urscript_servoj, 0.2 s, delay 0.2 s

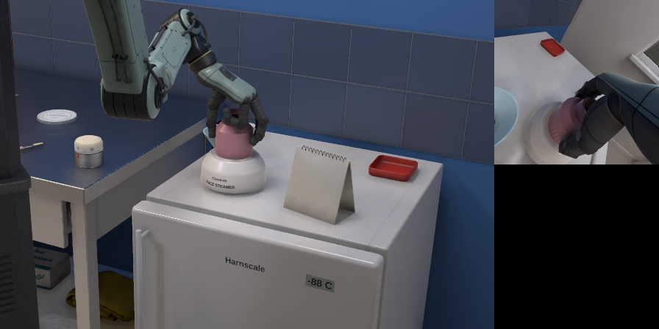R joints -52 20 84 -38 -105 87, 497 329 122, 0 0 -100, 70 -71 0, 79, tips 20 5 149, 31 104 150, 8 103 150, -13 49 80. Torso joints 816. Base. Camera -296 -1174 731, 45 81 -37, 88 -47 3
servoj([-0.9043, 0.3418, 1.4600, -0.6657, -1.8283, 1.5265])
rq_move(80)
set_thumb([0.020, 0.005, 0.149])
set_index([0.031, 0.104, 0.150])
set_middle([0.008, 0.103, 0.150])
set_ring([-0.013, 0.049, 0.080])
set_torso([0.816])
set_base([0.000, 0.000, 0.0000])

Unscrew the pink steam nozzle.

servoj([-0.8822, 0.2270, 1.6210, -0.6181, -1.6289, 1.1786])
rq_move(122)
set_thumb([0.022, 0.048, 0.143])
set_index([0.029, 0.081, 0.148])
set_middle([0.008, 0.081, 0.145])
set_ring([-0.013, 0.049, 0.074])
set_base([0.000, 0.000, 0.0003])
